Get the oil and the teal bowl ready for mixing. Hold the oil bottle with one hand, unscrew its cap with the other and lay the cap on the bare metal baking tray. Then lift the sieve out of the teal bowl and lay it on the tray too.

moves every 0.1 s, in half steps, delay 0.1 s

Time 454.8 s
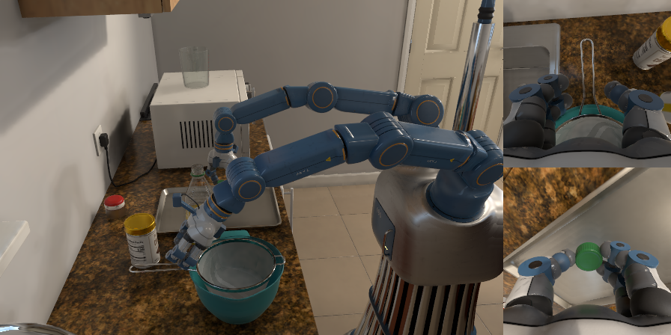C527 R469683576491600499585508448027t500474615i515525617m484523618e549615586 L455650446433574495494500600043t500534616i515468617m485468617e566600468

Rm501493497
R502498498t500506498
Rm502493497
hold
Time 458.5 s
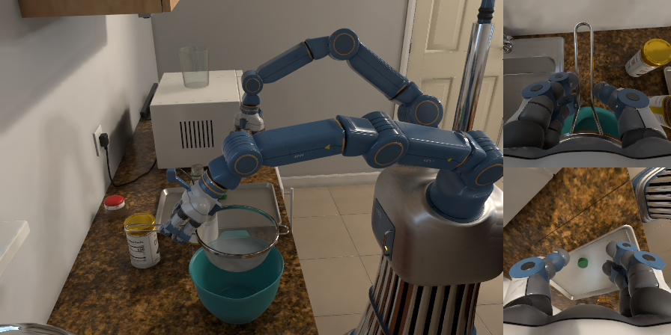C527 R490658602489599499585509449044t500466616i515532618m485533617e569576606 L454636446432573496494500600015t500519615i517481617m483482617e565600471

hold
L510484521
L516470544
L524454564
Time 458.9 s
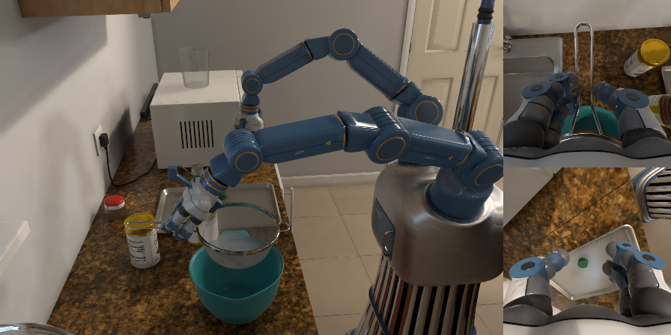C527 R490658602490599499585509449044t500466616i515532618m485533617e569576606 L455633451431573496494500600015t500519615i516481617m483482617e567593472

L527448577
L529446583i494510495m505510495
L529450585
L530454589500500498500
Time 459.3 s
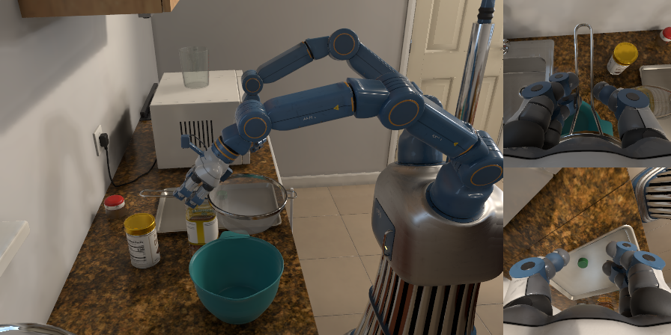C527 R490658602490599499585509449044t500466616i515532618m485533617e569576606 L461622468431572496494500600015t500519615i516481617m484482617e575577480

L532460591
L532468593
L532476593
L534486595
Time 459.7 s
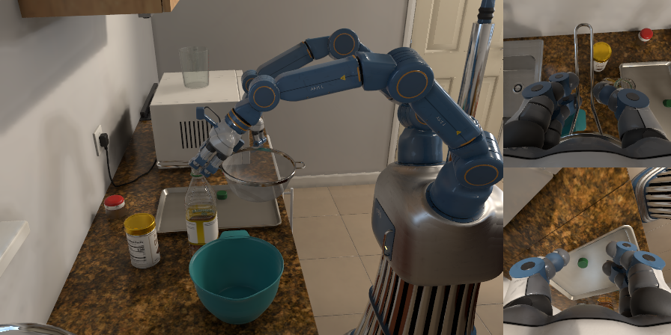C527 R490658602489599499585509448044t500466616i515532618m485533617e569576606 L468615488431573496494500600015t500519615i516481617m484482617e582567490

L534498595498500498500i493510495m506509495e524472542
L532510597
L528522595
L518536592
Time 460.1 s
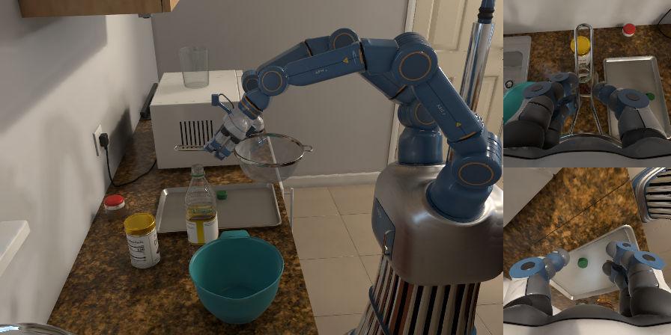C527 R491658602489599499585509449044t500466616i515532618m485533617e569576606 L474617509432573495494500600015t500519615i516481617m484482617e586562500

L506546589
L493556584500500498500
L483562577
L474568566
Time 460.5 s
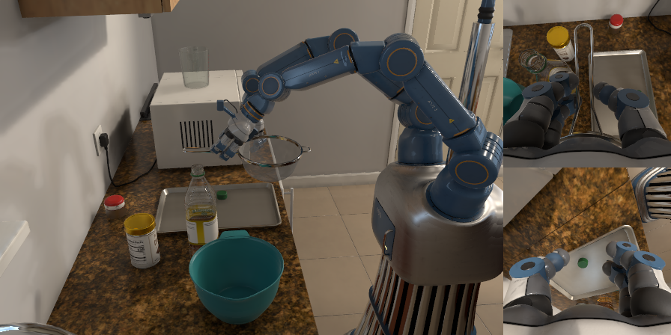C527 R490658602489599499585509448044t500466616i515532618m485533617e569576606 L473629528432573495494500600015t500519615i516481617m484482617e582567514

L467574559
L463576555
L461576551
L464580547
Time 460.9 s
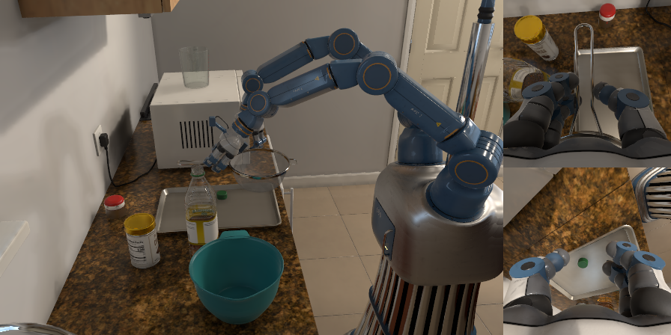C527 R490658602489599499585509448044t500466616i515532618m485533617e569576606 L465646540432574495493500600015t500519615i516481617m484482617e572581524

R502498500 L468584541i492510495m507509495
L477586530
L486584519
L493568507
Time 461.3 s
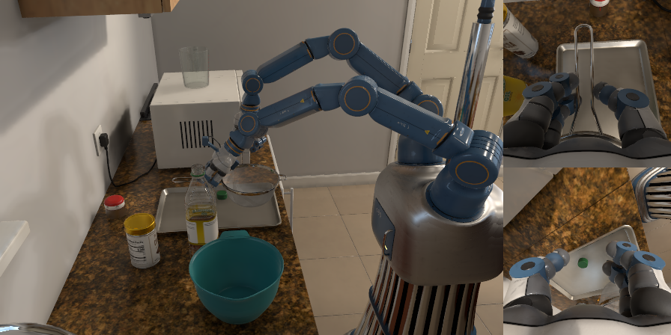C527 R491658602489599499585509449044t500466616i515532618m485533617e569576606 L459665547432574495493500600015t500519615i516481618m484482617e566597531

L498550502
L502534500
L502524500t500493497i497508496m502507497
L502518498t500497499i498503499m502503499
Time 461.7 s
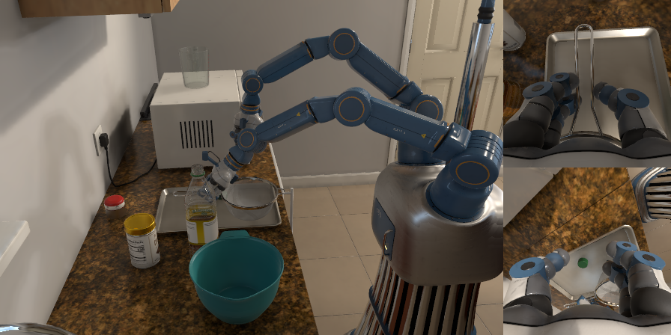C527 R491658602489599499585509449044t500466616i515532618m485533617e569576606 L459674548432573495494500600015t500519615i516481618m484482617e564603532

L502516498500500500500t500501500i500499500m500499500
L502512500t500501500i500498500
L502510502t500502500i500498500m500498500
Lt500503500i500497500m500497500
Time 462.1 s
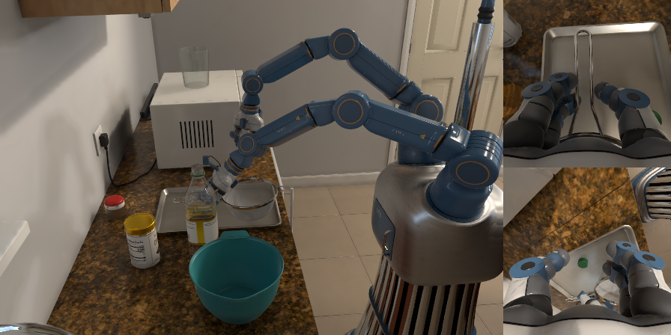C527 R491658602489599499585509449044t500466616i515532618m485533617e569576606 L459677548432573495494500600018t500521616i516480618m484480617e564605533

Lt500506500i499493500m500493500
Lt500511500i499489500m501487500
Lt500516500i499485500m501483500
Lt500519500i500482500m501481500
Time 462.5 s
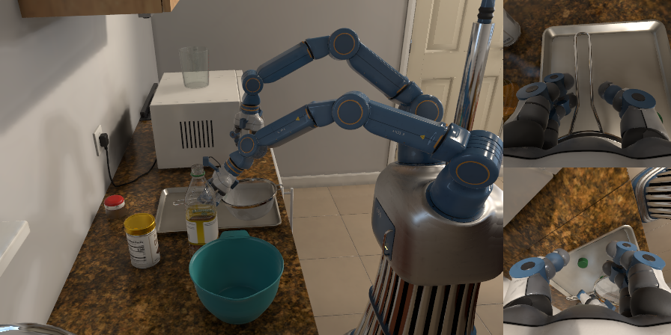C527 R491658602489599499585509449044t500466616i515532618m485533617e569576606 L459678548432573495494500600036t500530616i515471618m484471617e564605533

Lt500518500i500482500m500483500
Lm500488500
L502496498
L504476498
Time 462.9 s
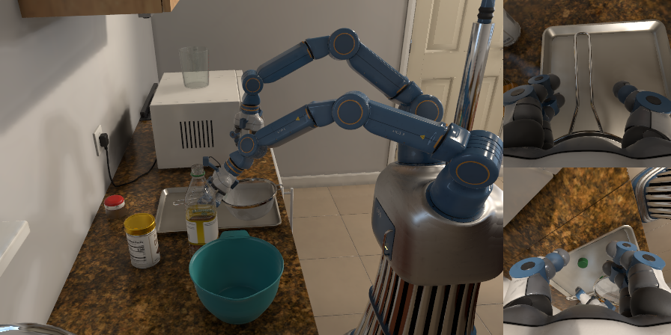C527 R491658602489599499585509449044t500466616i515532618m485533617e569576606 L459677548432573495494500600068t500546616i515455618m485455618e564604533

L506452499
L512426499e515446485
L518408496e524432480
L529400491e534422483
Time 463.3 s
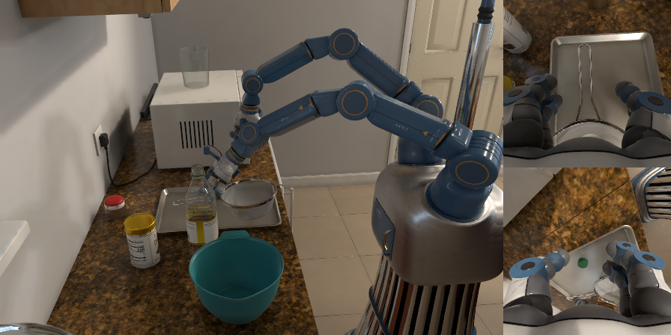C527 R491658602489599499585509448044t500466616i515532618m485533617e569576606 L461663547432573496494500600071t500548616i515454618m485454618e567593530

L535402491e540422483
L533412493e536434483
L527432494
L514462495
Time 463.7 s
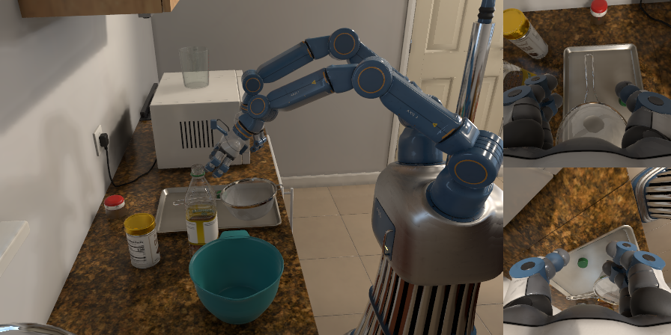C527 R491658602489599499585509449044t500466616i515532618m485533617e569576606 L468644545432573496494500600071t500548616i515454618m485454618e575579527

hold
hold
hold
hold
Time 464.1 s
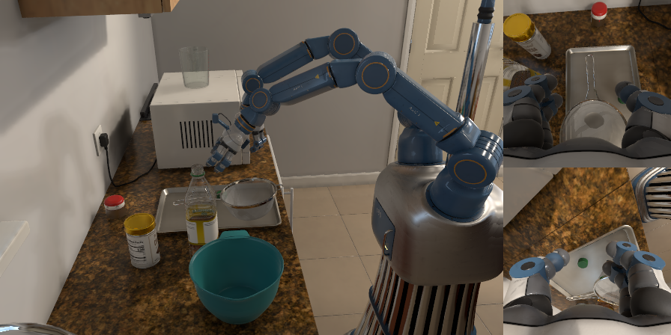C527 R491658602489599499585509448044t500466616i515532618m485533617e569576606 L469643545432573496494500600071t500548616i515454618m485454618e576578526

hold
hold
hold
hold
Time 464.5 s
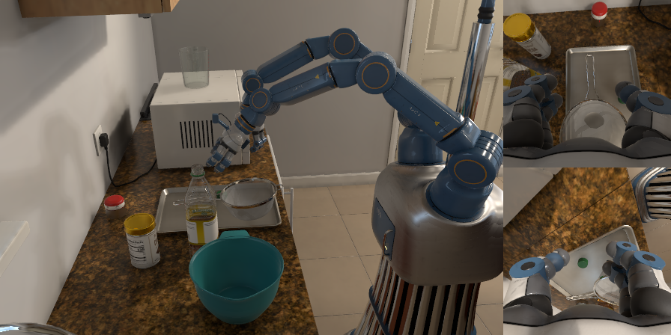C527 R491658602489599499585509448044t500466616i515532618m485533617e569576606 L469643545432573495494500600071t500548616i515454618m485454618e576578526

hold
hold
hold
hold
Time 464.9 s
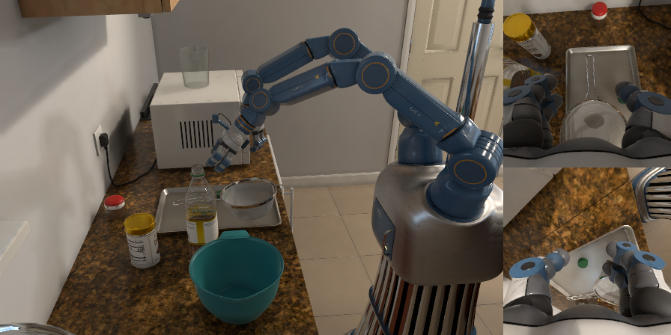C527 R491658602489599499585509448044t500466616i515532618m485533617e569576606 L469643545432573495494500600071t500548616i515454618m485454618e576578526

done
